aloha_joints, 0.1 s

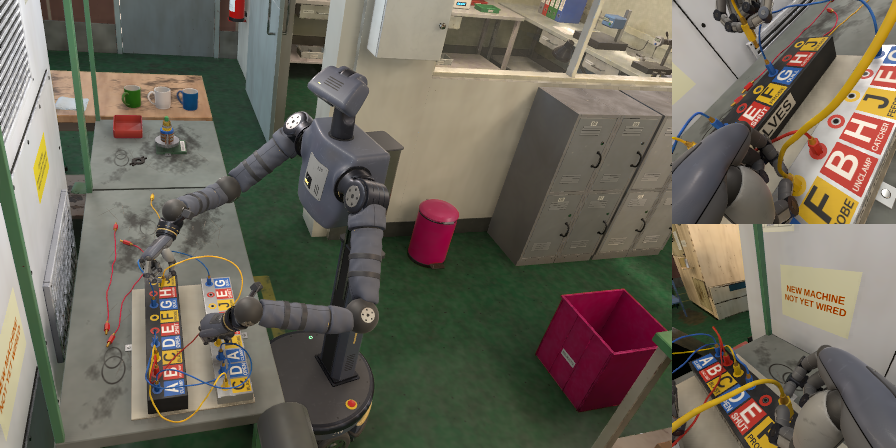R joints 46 8 -45 78 50 -50 34, 619 105 156, -10 65 -76, 95 29 13, 2, tips 18 34 106, 18 58 108, 7 45 63, -10 44 56, -22 42 51. L joints 19 43 -18 95 71 -71 -24, 509 265 52, -13 -13 -98, -74 67 0, 0, tips 18 -36 107, 19 -55 109, 7 -45 63, -10 -42 56, -22 -42 51. Torso joints 781. Base. Camera 873 1342 1237, -45 -70 -55, -88 45 14
[0.336, 0.756, -0.312, 1.657, 1.246, -1.234, -0.425, 0.00, 0.018, -0.036, 0.107, 0.019, -0.055, 0.109, 0.007, -0.045, 0.063, -0.010, -0.042, 0.056, -0.022, -0.042, 0.051, 0.798, 0.141, -0.778, 1.363, 0.867, -0.872, 0.598, 0.02, 0.018, 0.034, 0.106, 0.018, 0.058, 0.108, 0.007, 0.045, 0.063, -0.010, 0.044, 0.056, -0.022, 0.042, 0.051, 0.781, 0.000, 0.000, 0.000]

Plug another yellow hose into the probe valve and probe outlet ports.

[0.326, 0.751, -0.319, 1.642, 1.240, -1.228, -0.438, 0.00, 0.021, -0.061, 0.088, 0.025, -0.030, 0.089, 0.007, -0.045, 0.063, -0.010, -0.044, 0.055, -0.021, -0.041, 0.052, 0.802, 0.136, -0.778, 1.355, 0.868, -0.871, 0.595, 0.00, 0.018, 0.045, 0.100, 0.021, 0.047, 0.101, 0.007, 0.045, 0.063, -0.010, 0.044, 0.056, -0.022, 0.042, 0.050, 0.780, 0.000, 0.000, 0.001]
